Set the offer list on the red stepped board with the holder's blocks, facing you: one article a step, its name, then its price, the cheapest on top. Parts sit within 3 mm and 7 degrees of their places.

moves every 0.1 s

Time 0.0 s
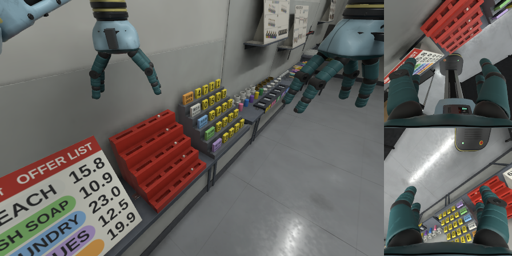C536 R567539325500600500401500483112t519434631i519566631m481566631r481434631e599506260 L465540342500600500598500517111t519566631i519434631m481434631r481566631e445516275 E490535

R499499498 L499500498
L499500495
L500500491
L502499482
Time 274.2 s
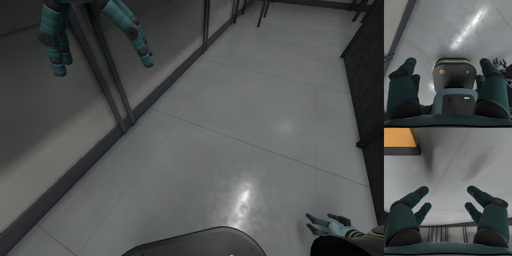C549 R628684288499583555400499500070t518457631i519543631m481543631r481457631e626562260 L467535316500600500598500521111t519566631i519434631m481434631r481566631e425496253 E489549

R543505458498502500500
R536505459
R527506463
R519505468
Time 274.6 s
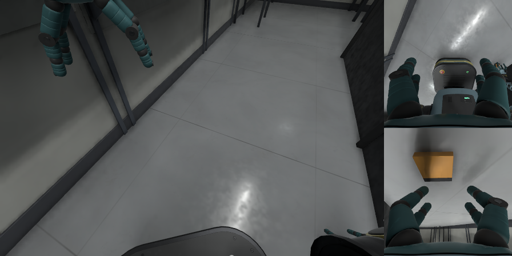C549 R640686275500584554400499501070t518457631i519543631m481543631r481457631e625566259 L467535316500600500598500521111t519566631i519434631m481434631r481566631e425496253 E489549

R512505475
R507503483
R503502490
hold
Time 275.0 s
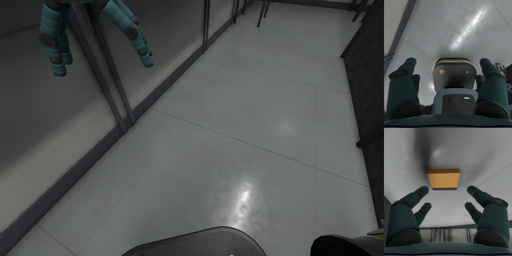C549 R642687269500584554400499501070t518457631i519543631m481543631r481457631e625569258 L467535316500600500598500521111t519566631i519434631m481434631r481566631e425496253 E489549

hold
hold
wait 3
R500499502
hold
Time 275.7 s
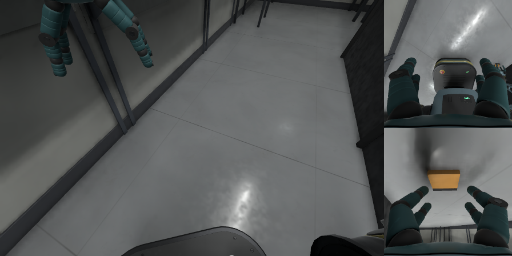C549 R642688269500584554400499501070t518457631i519543631m481543631r481457631e625569258 L467535316500600500598500521111t519566631i519434631m481434631r481566631e425496253 E489549

hold
hold
R500500500
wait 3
R501500498
R502501496
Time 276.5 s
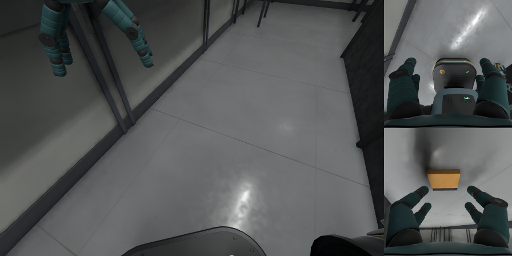C549 R642688270500584554400499501070t518457631i519543631m481543631r481457631e625569258 L467535316500600500598500521111t519566631i519434631m481434631r481566631e425496253 E489549

R503502494
R503503494500500499500
R503503494
R503504495
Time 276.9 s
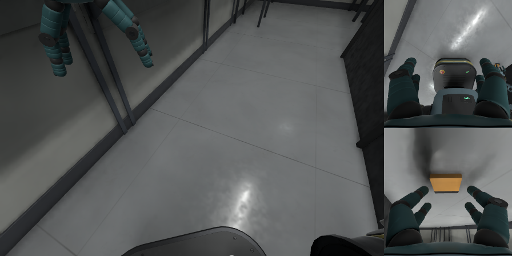C549 R643689268501584554400500501070t518457631i519543631m481543631r481457631e624571258 L467535316500600500598500521111t519566631i519434631m481434631r481566631e425496253 E489549

R502504495
R501506496
R501506498
R501507499
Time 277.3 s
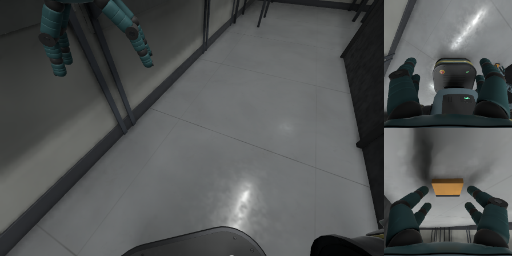C549 R644691267501584554400500501070t518457631i519543631m481543631r481457631e624573258 L467535316500600500598500521111t519566631i519434631m481434631r481566631e425496253 E489549

R500507500
R500507500
R500506500
hold
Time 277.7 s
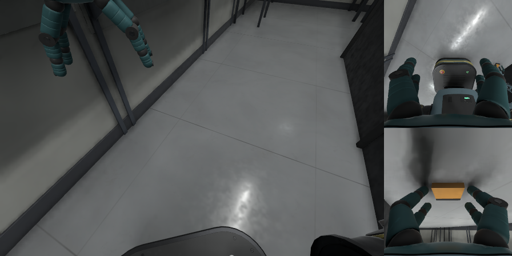C549 R644693266501584554400500501070t518457631i519543631m481543631r481457631e623576257 L467535316500600500598500521111t519566631i519434631m481434631r481566631e425496253 E489549

R500502500
R500499500
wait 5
Rt500510500i500490500
hold
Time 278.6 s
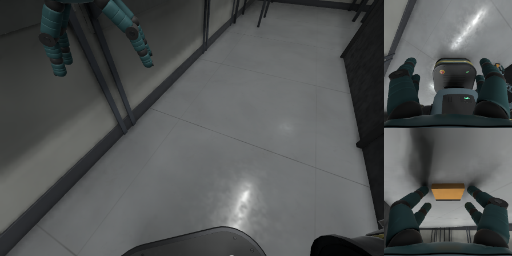C549 R644693267501584554400500501067t518459631i519542631m481543631r481457631e623576257 L467535316500600500598500521111t519566631i519434631m481434631r481566631e425496253 E489549

Ri500489500
Rt500506500i500492500
Rt501507499i500489500
Rt501509498i500487499
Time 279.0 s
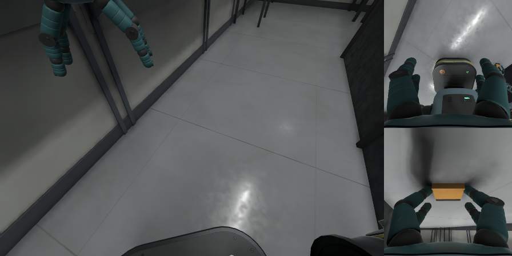C549 R644693266501584554400500501054t519466631i519536631m481543631r481457631e623576257 L467535316500600500598500521111t519566631i519434631m481434631r481566631e425496253 E489549

Rt501510498i500486499
Rt500511498i500485498
Rt499511498
Rt499512499
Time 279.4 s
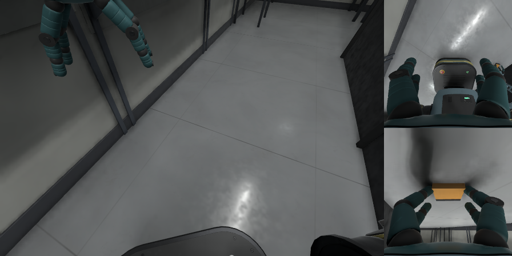C549 R644693266501584554400500501053t519467631i519536632m481543631r481457631e623576257 L467535316500600500598500521111t519566631i519434631m481434631r481566631e425496253 E489549

hold
hold
R500498500
R500496500
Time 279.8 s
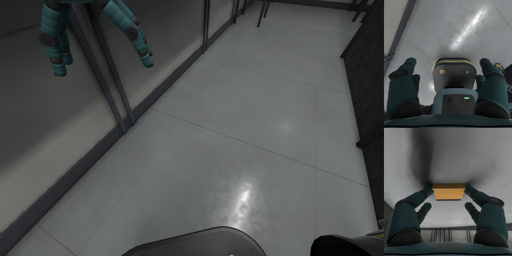C549 R644693266501584554400500501053t518468631i519536632m481543631r481457631e623576257 L467535316500600500598500521111t519566631i519434631m481434631r481566631e425496253 E489549

R499492501
R498489501
R496488502
R496488502
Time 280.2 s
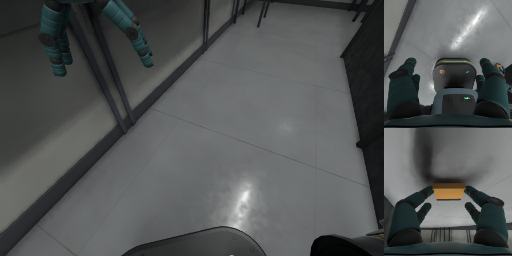C549 R643690267501584554400500501053t518468631i519537632m481543631r481457631e624573258 L467535316500600500598500521111t519566631i519434631m481434631r481566631e425496253 E489549

R496491502
R498494501
hold
hold
hold
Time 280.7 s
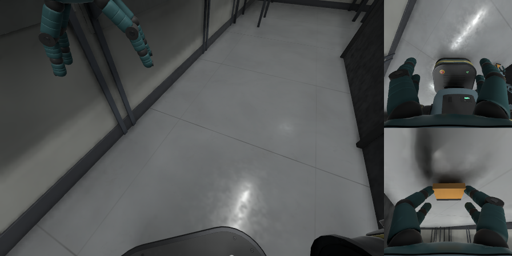C549 R643688267501584554400500501053t518468631i519537632m481543631r481457631e624570258 L467535316500600500598500521111t519566631i519434631m481434631r481566631e425496253 E489549

R497499499
R494498498498500500500
R488497497496500499500
R482496497493500498500
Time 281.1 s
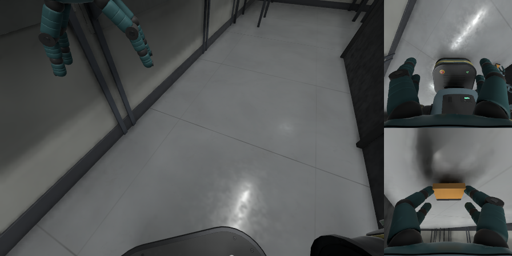C549 R640688267501586551400501501053t518468631i519537632m481543631r481457631e625569258 L467535316500600500598500521111t519566631i519434631m481434631r481566631e425496253 E489549

R476496495490501497500
R470494494488501496500
R464493494485501494500
R459493493483501493500
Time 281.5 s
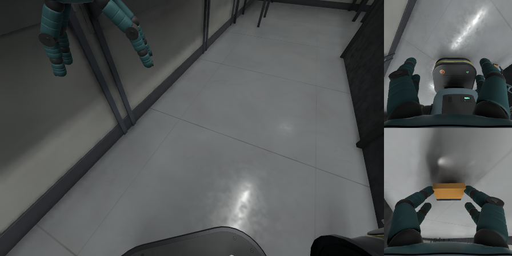C549 R631686264508592539400508503053t518468631i519537632m481543631r481457631e626562258 L467535316500600500598500521111t519566631i519434631m481434631r481566631e425496253 E489549

R455493493481500492500
R453493491480500492500
R451494491479499491500
R452494490479499491500
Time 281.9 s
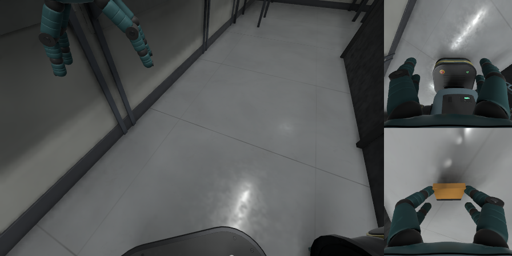C549 R617685262518596519402518500053t518468631i519537632m481543631r481457631e626558259 L467535316500600500598500521111t519566631i519434631m481434631r481566631e425496253 E489549

R453495489479499492500
R456496488479498492500
R459497489479498493500
R463498490478498494500
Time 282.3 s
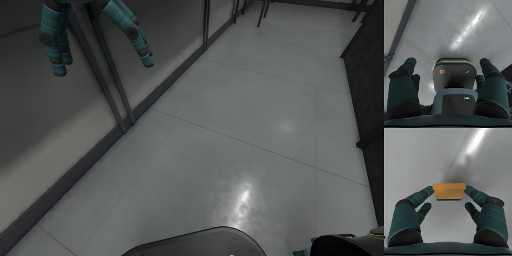C549 R603683258526596498404526494053t518468631i519537632m481543631r481457631e625562261 L467535316500600500598500521111t519566631i519434631m481434631r481566631e425496253 E489549

R468499492478498496500
R473499494479498498500
R481500496479498500500
R487501498479498501500
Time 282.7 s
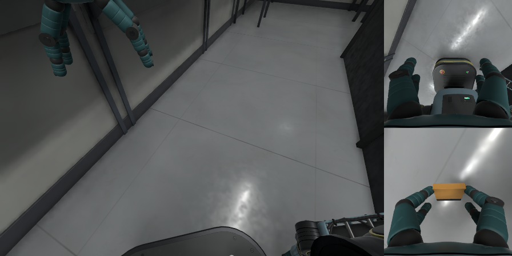C549 R595683255529593476405526485053t518468631i519537632m481543631r481457631e624569263 L467535316500600500598500521111t519566631i519434631m481434631r481566631e425496253 E489549

R493502499479499502500
R496502500479500504500
R498503501479501505500
R500504501479502506500
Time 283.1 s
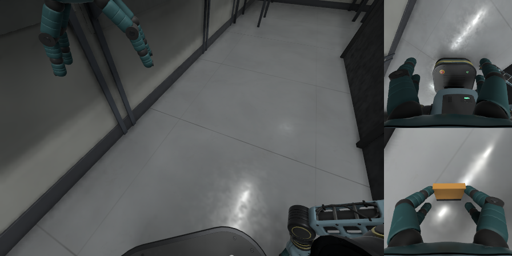C549 R594684255526587458404519480053t518468631i519537632m481543631r481457631e622574266 L467535316500600500598500521111t519566631i519434631m481434631r481566631e425496253 E489549

R500505501479503506500
R500505500479504506500
R500506501479504506500
R500507501480504505500
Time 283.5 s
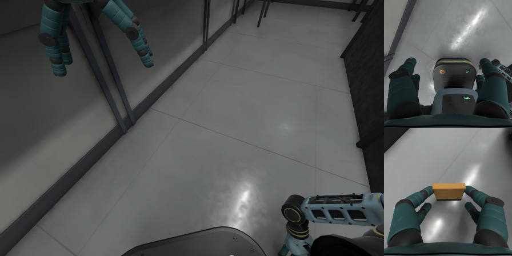C549 R594686255518574435402507481053t518468631i519537632m481543631r481457631e619579269 L467535316500600500598500521111t519566631i519434631m481434631r481566631e425496253 E489549

R500507500481504504500e484522512
R500506500483503503500
R500505500486502502500
R500504500489501501500
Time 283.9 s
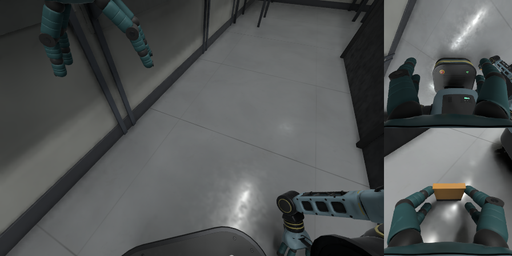C549 R594688254513561422401500483053t518468631i519537632m481543631r481457631e614586272 L467535316500600500598500521111t519566631i519434631m481434631r481566631e425496253 E489549

R500503500492500501500
R500501500495500500500
hold
hold
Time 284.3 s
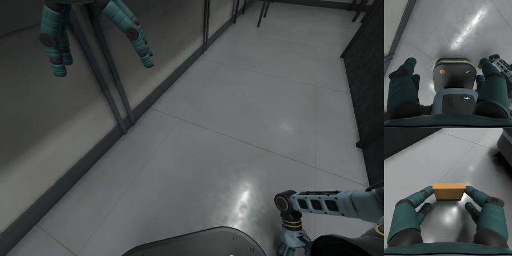C549 R594688254513556418401499484053t518468631i519537632m481543631r481457631e611590273 L467535316500600500598500521111t519566631i519434631m481434631r481566631e425496253 E489549

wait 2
R500501500499500500500
R500503499498500500500
R500505499497500500500
R500505499
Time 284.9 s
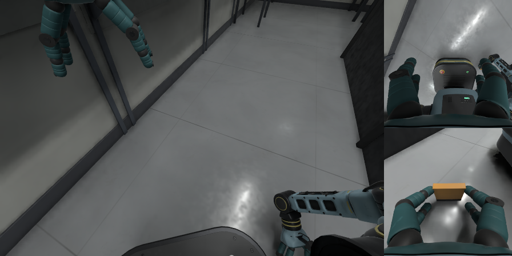C549 R594689254512555417401498484053t518468631i519537632m481543631r481457631e610591274 L467535316500600500598500521111t519566631i519434631m481434631r481566631e425496253 E489549

R500504500
R500503500
R500503500
hold
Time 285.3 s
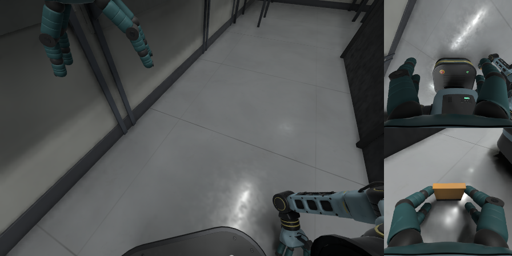C549 R594691254513554417401498484053t518468631i519537632m481543631r481457631e609593274 L467535316500600500598500521111t519566631i519434631m481434631r481566631e425496253 E489549

R500499500
hold
hold
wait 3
Rt500497500i500502500m500503500r500497500
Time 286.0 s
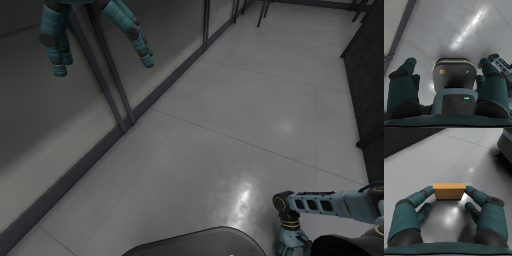C549 R594690254513554417401498484053t518468631i519537632m481543631r481457631e609592274 L467535316500600500598500521111t519566631i519434631m481434631r481566631e425496253 E489549

Rt500482499i500514499m500507500
Rt500473498i500516499m500507500
Rt500474496i500516498
Rt500495499i500508499
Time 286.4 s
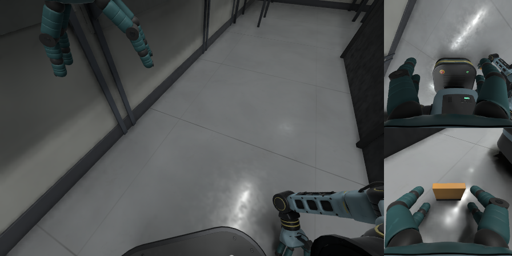C549 R594690254513554417401498484090t518444630i519551631m481549631r481455631e609592274 L467535316500600500598500521111t519566631i519434631m481434631r481566631e425496253 E489549

Rt500508501i500501500
Rt500512502i500497501
R500500500
hold
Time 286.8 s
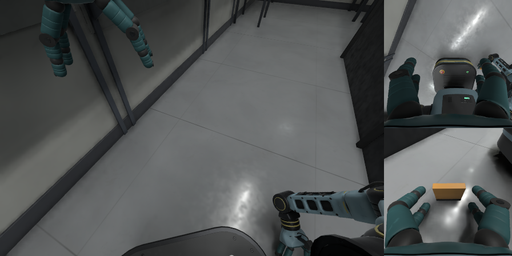C549 R594691254513554417401498484082t518453631i519551631m481550631r481455631e609592274 L467535316500600500598500521111t519566631i519434631m481434631r481566631e425496253 E489549

Rt500502500i500499500
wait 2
R500499499501500500500
R500499499503500500500
R500499498507500501500
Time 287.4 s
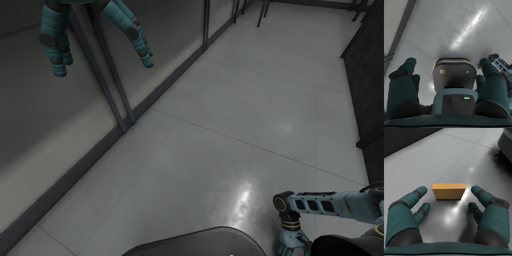C549 R594691254513555418401498484080t518454631i519550631m481550631r481455631e609592274 L467535316500600500598500521111t519566631i519434631m481434631r481566631e425496253 E489549

R501498497511500501500
R501497495515500502500
R501496493519500503500
R501495491521500504500
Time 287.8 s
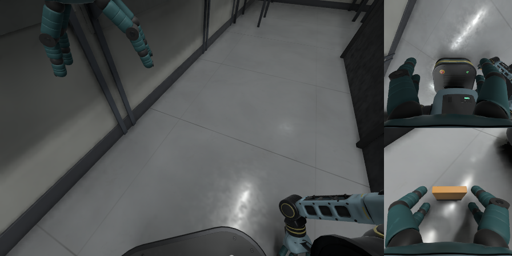C549 R594690252512569428401499483080t518454631i519550631m481550631r481455631e615586271 L467535316500600500598500521111t519566631i519434631m481434631r481566631e425496253 E489549

R501494490523501504500
R501492489524501504500
R501491489524501504500
R500491488524500504500
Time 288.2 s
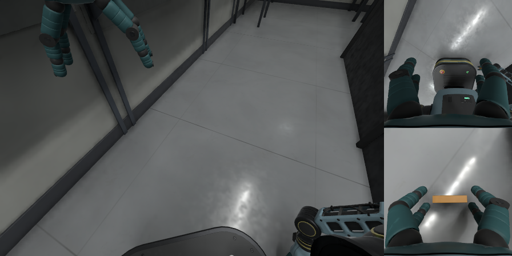C549 R595689250509585449401500483080t518454631i519550631m481550631r481455631e621575266 L467535316500600500598500521111t519566631i519434631m481434631r481566631e425496253 E489549

R500492488524500504500
R500492488524500505500
R500492489524500505500
R500493490523500505500
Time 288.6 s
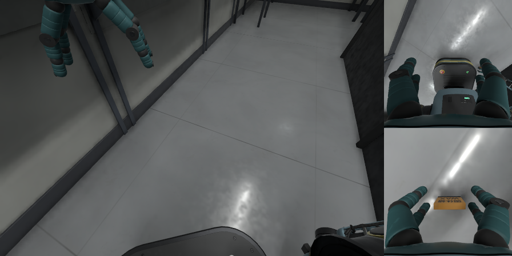C549 R595687247505596473401500483080t518454631i519550631m481550631r481455631e625566262 L467535316500600500598500521111t519566631i519434631m481434631r481566631e425496253 E489549

R500495490523500505500
R500497491523500504500
R499499492524500504500
R499500494524500505500
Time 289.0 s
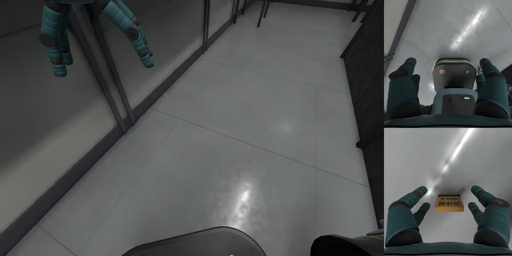C549 R596686245501600498401501483080t518454631i519550631m481550631r481455631e626563259 L467535316500600500598500521111t519566631i519434631m481434631r481566631e425496253 E489549

R499502496525500505500
R499503497524500505500
R498503498524500505500
R498503499521500504500
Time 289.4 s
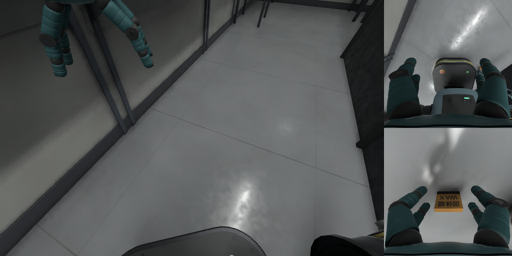C549 R596687244496597524401500483080t518454631i519550631m481550631r481455631e625567258 L467535316500600500598500521111t519566631i519434631m481434631r481566631e425496253 E489549

R498502500518500503500
R499502500513500502500
R499501499509500502500
hold
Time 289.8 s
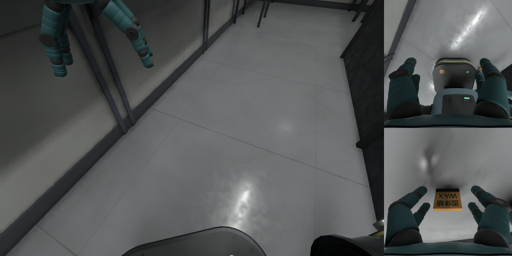C549 R595688244493593537401500483080t518454631i519550631m481550631r481455631e624572256 L467535316500600500598500521111t519566631i519434631m481434631r481566631e425496253 E489549

hold
hold
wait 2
Rt500506500i500490500m500485501r500513500
hold
